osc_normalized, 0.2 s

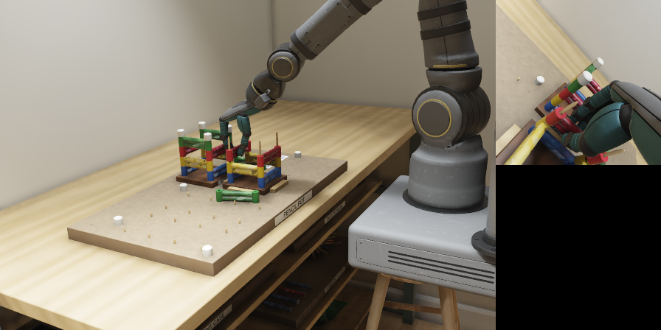R 475 56 900, 5 4 -100, 100 3 5, 8, tips 12 26 104, 17 47 106, 3 46 103. Base. Camera -145 999 1230, 50 -81 -31, -86 -52 -5

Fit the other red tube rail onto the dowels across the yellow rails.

[0.002, -0.003, -0.008, 0.000, 0.000, 0.000, 1.00, 0.000, 0.000, 0.000, 0.000, 0.000, 0.000, 0.000, 0.000, 0.000, 0.000, 0.000, 0.000]
